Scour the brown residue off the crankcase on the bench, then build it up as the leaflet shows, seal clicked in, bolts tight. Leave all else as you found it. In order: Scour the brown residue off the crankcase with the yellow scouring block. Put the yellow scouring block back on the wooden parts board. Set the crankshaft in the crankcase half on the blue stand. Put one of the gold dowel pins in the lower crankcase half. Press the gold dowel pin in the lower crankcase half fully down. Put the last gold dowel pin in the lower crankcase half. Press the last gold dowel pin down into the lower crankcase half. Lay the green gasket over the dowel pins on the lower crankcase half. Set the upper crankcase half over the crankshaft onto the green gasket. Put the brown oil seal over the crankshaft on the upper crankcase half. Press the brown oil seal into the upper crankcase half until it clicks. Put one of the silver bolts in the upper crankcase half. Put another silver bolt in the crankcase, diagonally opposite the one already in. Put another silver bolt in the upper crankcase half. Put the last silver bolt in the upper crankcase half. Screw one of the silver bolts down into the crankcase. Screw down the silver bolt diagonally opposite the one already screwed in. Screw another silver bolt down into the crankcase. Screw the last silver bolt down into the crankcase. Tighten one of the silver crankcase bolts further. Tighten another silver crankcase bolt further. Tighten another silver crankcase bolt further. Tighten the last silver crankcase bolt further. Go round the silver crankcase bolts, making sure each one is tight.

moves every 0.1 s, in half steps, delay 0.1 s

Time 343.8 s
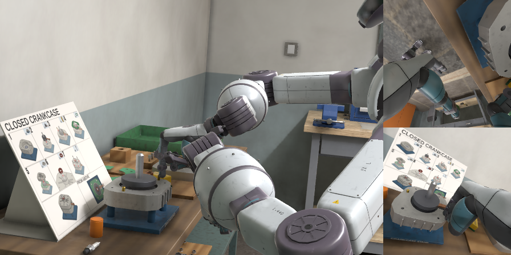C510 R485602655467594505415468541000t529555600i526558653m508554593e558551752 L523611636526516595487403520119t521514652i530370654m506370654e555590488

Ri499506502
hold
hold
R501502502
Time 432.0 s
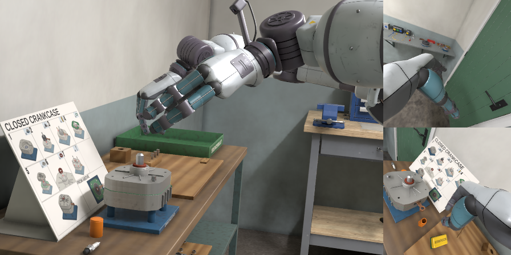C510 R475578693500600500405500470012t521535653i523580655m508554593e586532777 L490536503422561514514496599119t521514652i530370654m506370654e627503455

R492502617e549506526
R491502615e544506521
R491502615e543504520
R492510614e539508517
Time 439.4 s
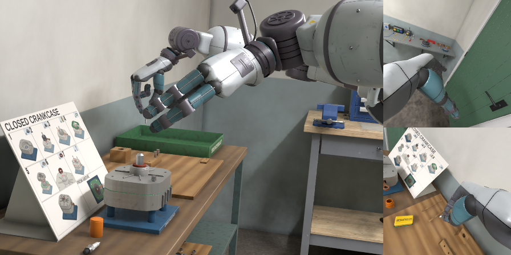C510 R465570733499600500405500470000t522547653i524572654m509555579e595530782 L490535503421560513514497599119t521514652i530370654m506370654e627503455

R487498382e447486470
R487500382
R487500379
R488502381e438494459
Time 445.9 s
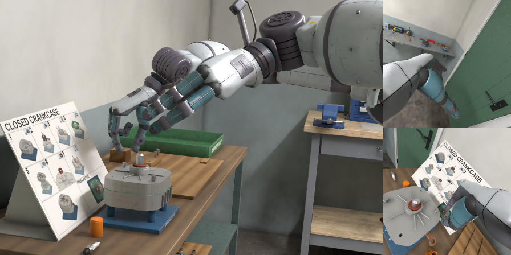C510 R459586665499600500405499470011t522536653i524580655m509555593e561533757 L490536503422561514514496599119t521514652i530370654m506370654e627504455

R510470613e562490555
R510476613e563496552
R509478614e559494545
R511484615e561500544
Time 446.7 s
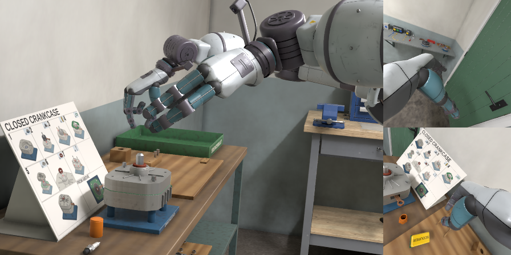C510 R464578708499600500405499470012t521535653i524580655m509555593e586530777 L490535503421560514514496599119t521514652i530370654m506370654e627503455

R510498616502502499500e549506526
R511502618e544506521
R511504618e543506520
R511514615e539510517
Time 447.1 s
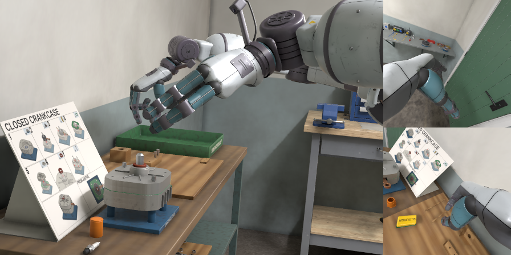C510 R466578735500600500404500470012t522535653i524580655m509555593e596532782 L490535503422560513514496599119t521514652i530370654m506370654e627503455

R512528612e534516516
R509532611e527516512
R509546607e524520510
R510552604e523520508
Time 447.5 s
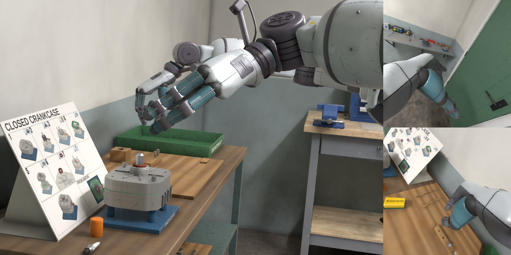C510 R469584758500600500404500470012t522535653i524580655m509555593e603535785 L490536503422561514514496599119t521514652i530370654m506370654e627504455

R511564597e515522506
R509566591
R507562578
R507554567
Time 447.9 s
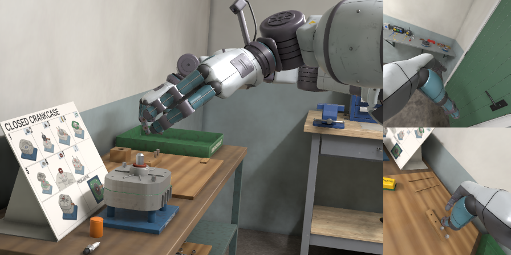C510 R471596777500600500404500470012t522535653i524580655m509555593e607539787 L490536503422561513514496599119t521514652i530370654m506370654e627503455

R505540550
R504528537
R502516520
hold
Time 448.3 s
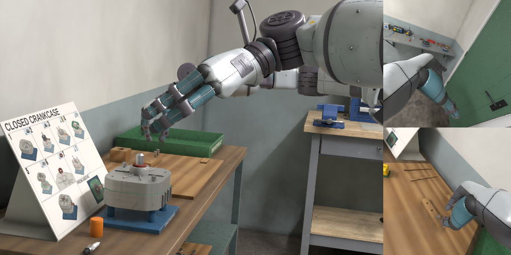C510 R472604787500600500404500471012t522535653i524580655m509555593e607543786 L490536503422561513514496599119t521514652i530370654m506370654e627503455

hold
hold
hold
R501514493
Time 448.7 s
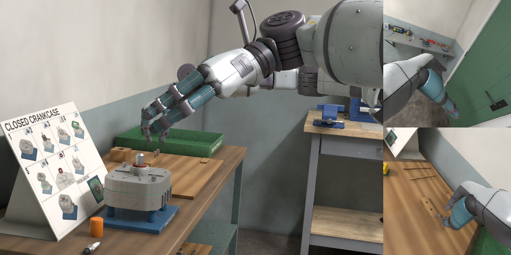C510 R472604787500600500404500471012t522535653i524580655m509555593e607544786 L490536503422561513514496599119t521514652i530370654m506370654e627504455

R501528486t500501500i500499500
R500534484498498501500e500506500
R500528491
R500524496
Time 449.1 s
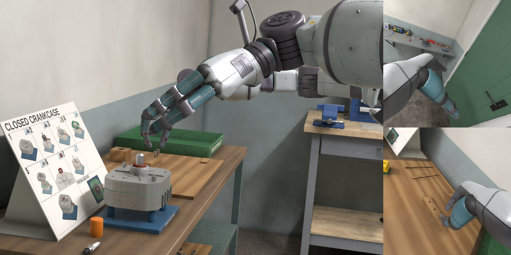C510 R472609785500600500405500470011t522536653i524579655m509555593e607545786 L490536503422561513514496599119t521514652i530370654m506370654e627504455

R502526499
R500524500
R500520500
R500512500
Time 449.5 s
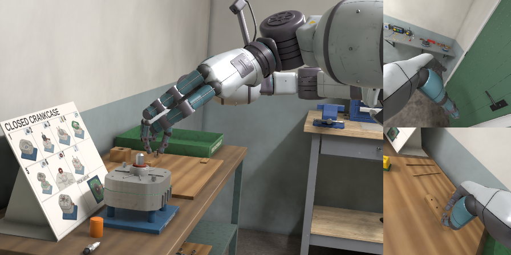C510 R472614785500600500405500470010t522536653i524579655m509555593e607547786 L490536503422561513514496599119t521514652i530370654m506370654e627504455

R500506500
hold
Rt500501500i500498500
Rt500505500i500495500
Ri500494500
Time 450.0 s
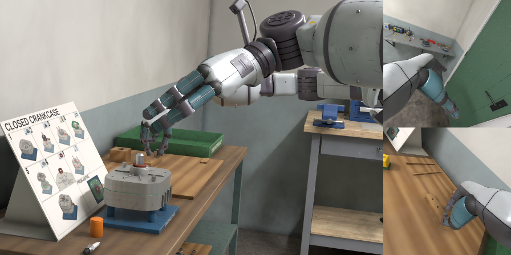C510 R472615785500600500405500470009t522537653i524578655m509555593e607547786 L490536503422561513514496599119t521514652i530370654m506370654e627504455

Rt500504500i501494500
Rt500504500i501494500
Rt500504500i501494500
Rt500503499i500497499
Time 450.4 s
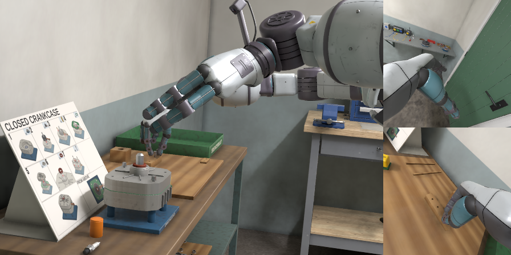C510 R472615785500600500405500470002t522541653i524572656m509555593e607547786 L490536503422561513514496599119t521514652i530370654m506370654e627504455

Rt500507498i501493497m500500497
Rt501511496i502489495m500499496
hold
Rt502512497i502489497m500500496
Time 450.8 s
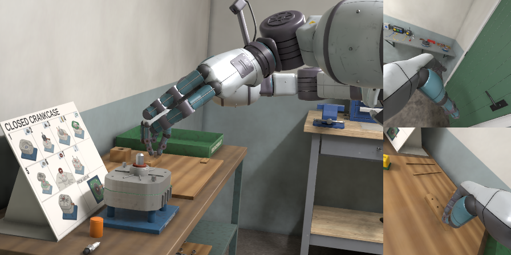C510 R472615785500600500405500470000t521542653i525570654m509554590e607547786 L490536503422561513514496599119t521514652i530370654m506370654e627504455

Ri501491497m500500496
Ri501490497m500500496
Rm500500496
hold
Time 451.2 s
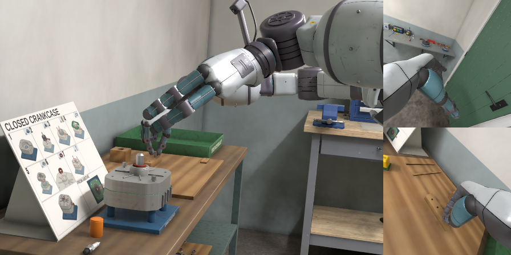C510 R472615785500600500405500470000t521544653i524569654m509554585e607547786 L490536503422561513514496599119t521514652i530370654m506370654e627504455

Rm500500496
R500500500
R500490500m500501497
R500480500
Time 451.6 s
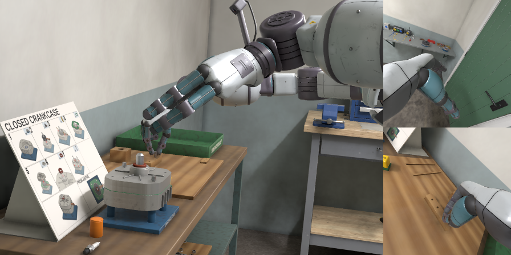C510 R472615785500600500405500470000t521544653i524569655m509554581e607547786 L490536503422561513514496599119t521514652i530370654m506370654e627504455

R500472500
R502468499
R500460500
R500458500
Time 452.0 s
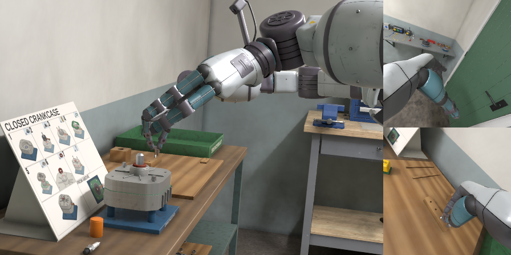C510 R472609785500600500405500470000t521544653i524569655m509555580e607546786 L490536503422561513514496599119t521514652i530370654m506370654e627504455

R500462500e501480502
R500476500
hold
R500500500
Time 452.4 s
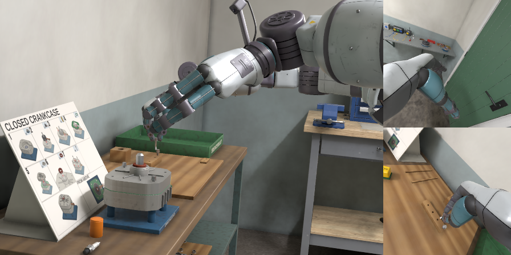C510 R472602785500600500405500470000t521544653i524569655m509555580e608542787 L490536503422561513514496599119t521514652i530370654m506370654e627504455

hold
hold
R497484483
R496468463
R493450442
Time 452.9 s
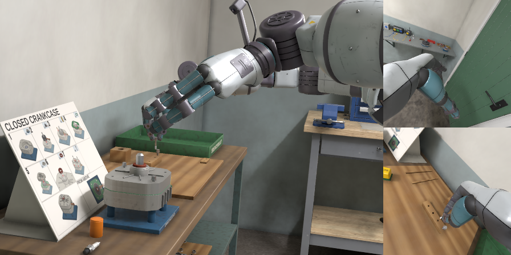C510 R472601783500600500405500470000t521544653i524569655m509555580e608542787 L490536503422561513514497599119t521514652i530370654m506370654e627504455

R492440429t503510497m500501499
R489430419
R489426415e481468495
R489428410e480466493
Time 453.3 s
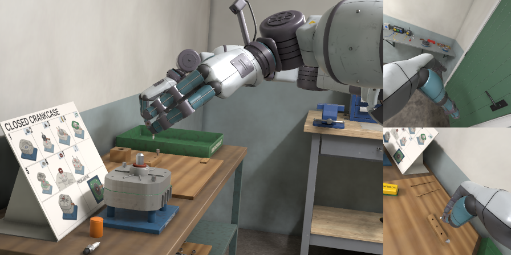C510 R470588768500600500405500470000t522544653i524569655m509556579e607539787 L490536503422561513514497599119t521514652i530370654m506370654e627504455

R488430404499500498500e474468490
R488438399e467476486
R487448395e464478485
R485460391e461480483
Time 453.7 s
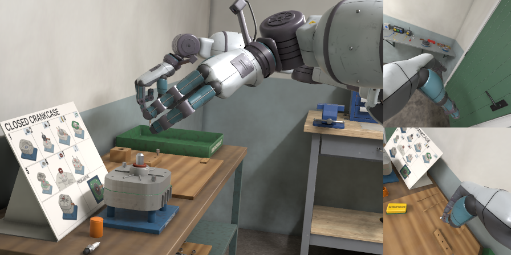C510 R467575749500600500405500470000t522544653i524569655m509556579e601532785 L490536503422561513514497599119t521514652i530370654m506370654e626503455

R487474386e460482481
R484480385e455484477
R486492384e451488474
R485500382e447488470
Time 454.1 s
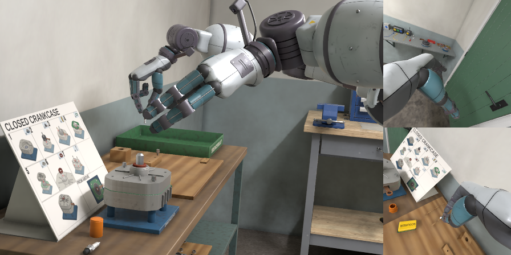C510 R464569726500600500405500470000t522544653i524569655m509556579e593528781 L490535503422561513514497599119t521514652i530370654m506370654e626504455

R487504382
R485498382
R487502382
R485500382e439486456
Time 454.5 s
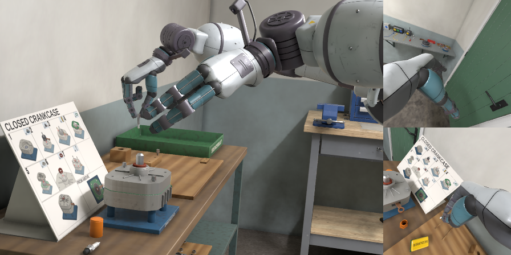C510 R461570702501600500405501470000t522544653i524569655m509556579e582527774 L490536503422561513514497599119t521514652i530370654m506370654e626503455

R485500382
R488500383
R488502383e438494445
R486504384e436488439
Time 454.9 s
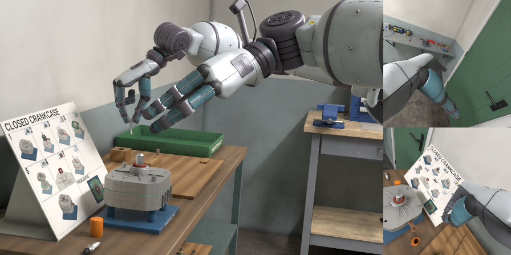C510 R458569678501600500405500470000t522544653i524569655m509556579e569525765 L490536503422561513514497599119t521514652i530370654m506370654e626504455

R485506382e435488433
R485506382e440490433
R488510383
R486510389t504511497i502491497
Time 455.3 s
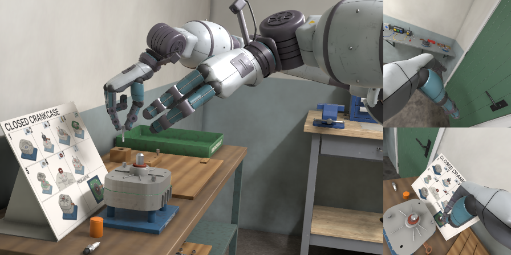C510 R455571654501600500405501470000t522544653i524569655m509556579e556522751 L490536503422561513514497599119t521514652i530370654m506370654e626503455

R488510397
R489514415e460498440
R493522433
R496534459
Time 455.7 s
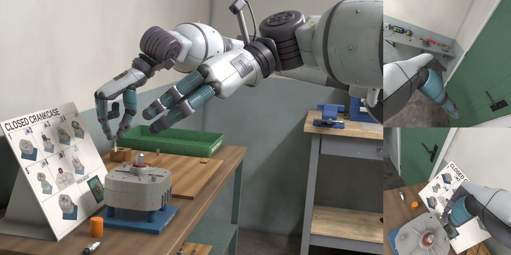C510 R453573634501600500405501470000t523544653i525570655m509556579e546523737 L489536503422561513514497599119t521514652i530370654m506370654e626503455

R498548480
R500550496
R500540500
R500522500
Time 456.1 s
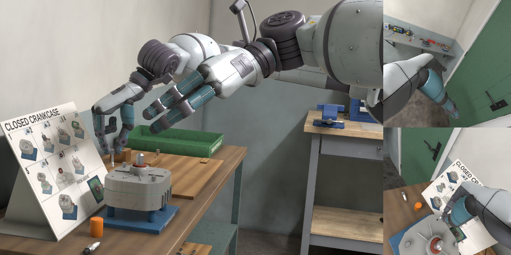C510 R452582630500600500405500470000t523544653i525570655m509556579e543527733 L490536503422561513514497599119t521514652i530370654m506370654e626503455

hold
hold
hold
hold
hold
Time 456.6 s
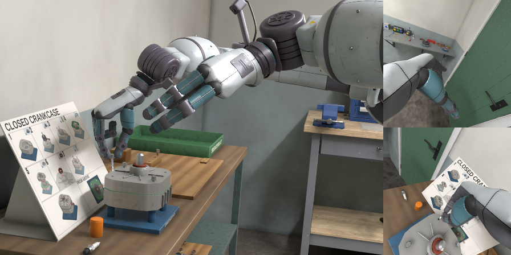C510 R452584630500600500405500470000t523544653i525570655m509556579e543529733 L490536503422561513514496599119t521514652i530370654m506370654e627503455

hold
R500504500
R500510500
R500514500e500498500
R500512500e500498500
R500510500
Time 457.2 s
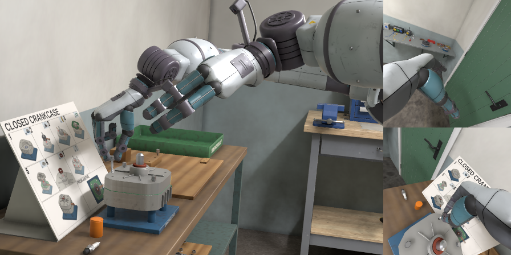C510 R452586630500600500405500470000t523544653i525570655m509556579e543529734 L490536503422561513514496599119t521514652i530370654m506370654e627503455

R502512499
R500512500
R500510500
R500512500
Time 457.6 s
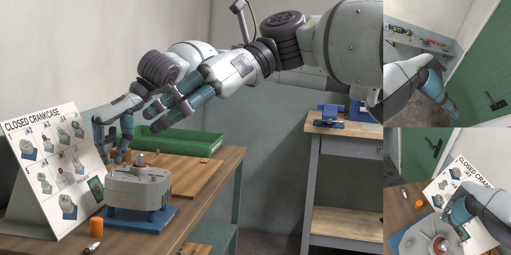C510 R452588630500600500405500470000t523544653i525570655m509556579e543530734 L490536503422561513514496599119t521514652i530370654m506370654e627503455

R502512499
R503512501
R503510501
R503512501
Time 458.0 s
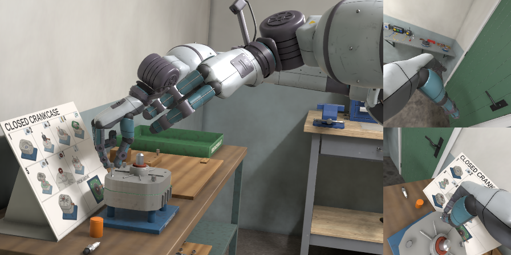C510 R453590630500600500405500470000t523544653i525570655m509556579e543531734 L490536503422561513514496599119t521514652i530370654m506370654e627503455

R503514501
R503514501
R500512500
R500512500
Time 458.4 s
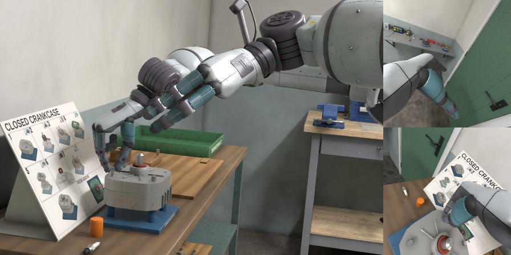C510 R453593630500600500405500470000t523544653i525570655m509556579e543533734 L490536503422561513514496599119t521514652i530370654m506370654e627503455

R500510500
hold
hold
hold
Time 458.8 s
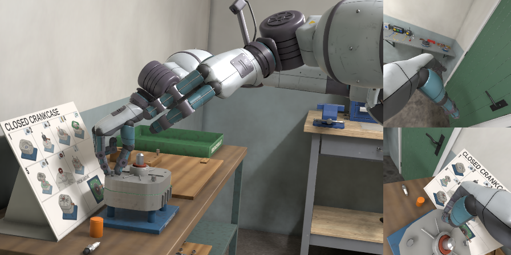C510 R453595630500600500405500470000t523544653i525570655m509556579e543534734 L490536503422561513514496599119t521514652i530370654m506370654e627503455

Rt501506498i500495498
Rt500501500i500499500
Rt500499500i500501500
hold
Rt500499500i500501500
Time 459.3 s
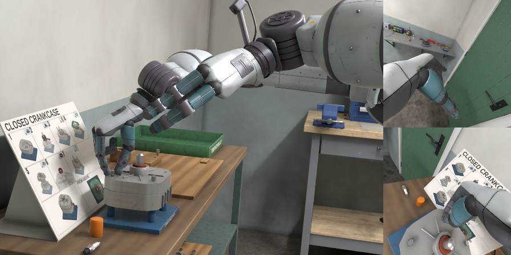C510 R453595630500600500405500470000t523543653i525571655m509556579e543534734 L490536503422561513514496599119t521514652i530370654m506370654e627503455

Ri500501500
Rt501496500i500505500
Rt500494500i499506500m500499506
Rt499496500m500498509
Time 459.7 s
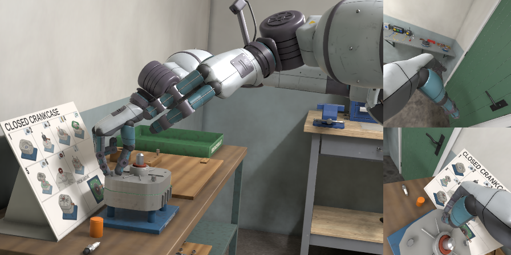C510 R453595630500600500405500470003t523541653i525573655m509556579e543534734 L490536503422561513514496599119t521514652i530370654m506370654e627503455

Ri499503500m500498509
Rm500498505
Rm500499504
Rm500500503
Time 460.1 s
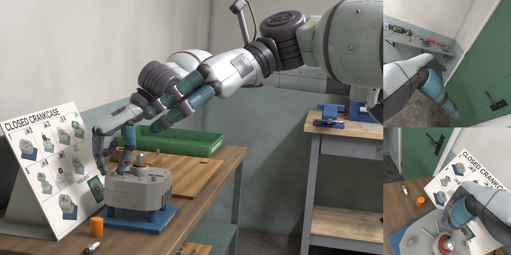C510 R453595630500600500405500470008t522537653i524578655m509554588e543534734 L490536503422561513514496599119t521514652i530370654m506370654e627503455

hold
Rm500501502
Rm500501502
hold
R500498500
R501480502
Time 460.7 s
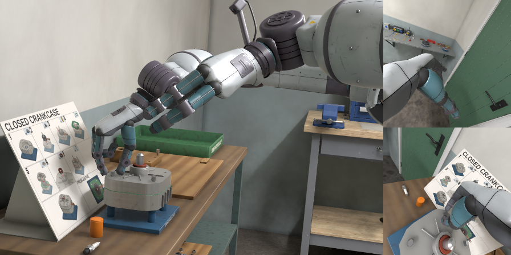C510 R453595630500600500405500470009t522537653i524578655m509554593e543534734 L490536503422561513514496599119t521514652i530370654m506370654e627503455

R502460508t499499500i499502500e502474503
R504452537e516468525
R508462569e532478549
R511468597t500499500e547486568
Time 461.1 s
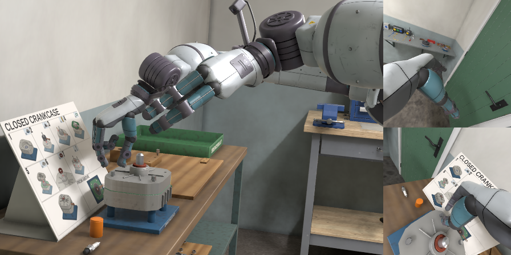C510 R454589633500600500405500470010t521537653i523579655m509554593e544530736 L490536503422561513514496599119t521514652i530370654m506370654e627504455

R513474610e555488575
R511474615
R513478614
R514480611
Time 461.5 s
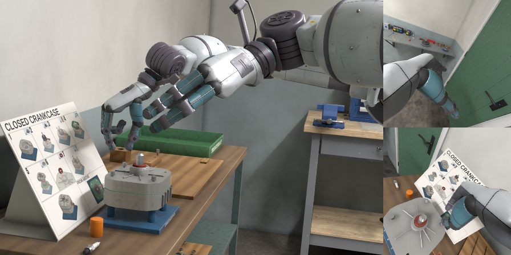C510 R456583654500600500405500470011t521536653i523580655m509554593e555528751 L490536503422561514514496599119t521514652i530370654m506370654e627503455

R512482612e562494562
R513486614502500499500e562494557
R512490617e561496553
R513492614e562504550
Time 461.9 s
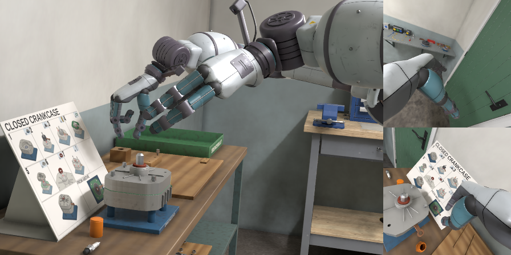C510 R459579677500600500405500470011t521536653i523580655m509554593e568527763 L490536503422561514514496599119t521514652i530370654m506370654e627504455

R513496614e563506547
R513500614e561510544
R512500617e562508541
R512500617e556506535
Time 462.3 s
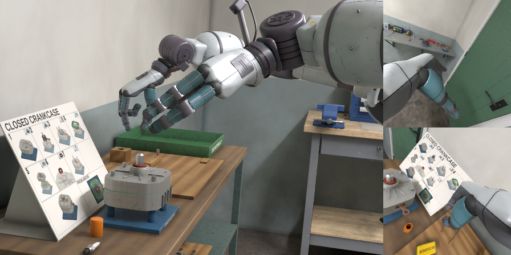C510 R462578700500600500405500470011t521536653i523580655m509554593e580529773 L490536503422561514514496599119t521514652i530370654m506370654e627503455

R514498616e557504532
R513500614e552508528
R513498614e551508526
R513506614e544508521
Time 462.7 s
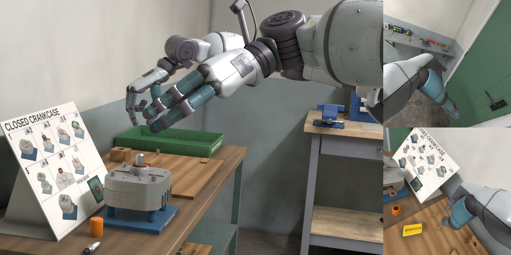C510 R464578724500600500405500470011t521536653i523580655m509554593e592530780 L490535503421560514514496599119t521514652i530370654m506370654e627503455

R514510616e543510520
R511512615e537510516
R512526612e536516515
R513532610e527516512
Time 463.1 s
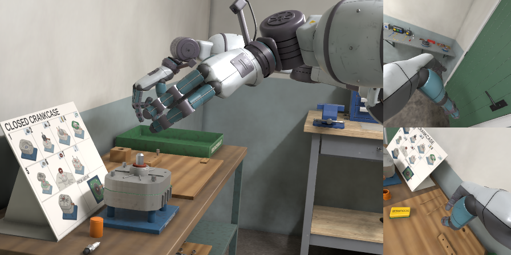C510 R467579747500600500405500470011t521536653i523580655m509554593e601532784 L490536503422561514514496599119t521514652i530370654m506370654e627503455

R512538608e524516510
R513552605e523522508
R510554600e519522505
R511560597e511522503
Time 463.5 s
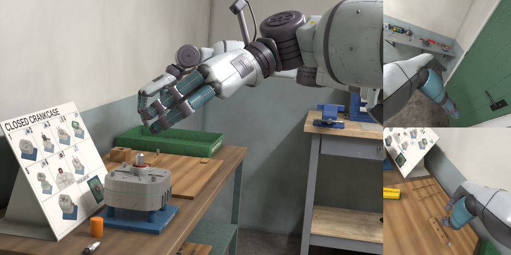C510 R470587769500600500405500470011t521536653i523580655m509554593e606536786 L490536503422561513514496599119t521514652i530370654m506370654e627504455

R510558593
R509552582
R508546569
R506532552
